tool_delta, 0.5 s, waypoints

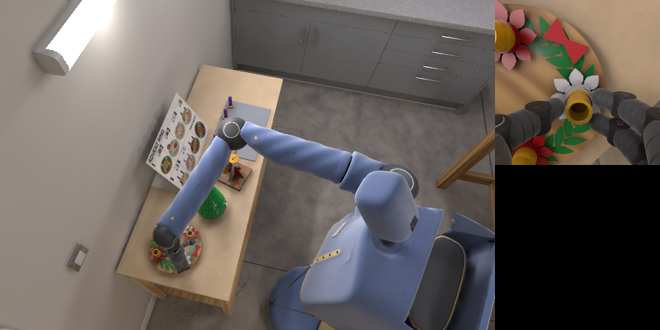R -277 1501 363, 0 100 0, 39 0 -92, 28, tips 0 -26 176, 15 25 178, -15 24 178. Base. Camera 1576, 1 87 49, 100 -1 0

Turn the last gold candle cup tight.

R498501499500500390499t500500500i500500500m500500500 B500500500
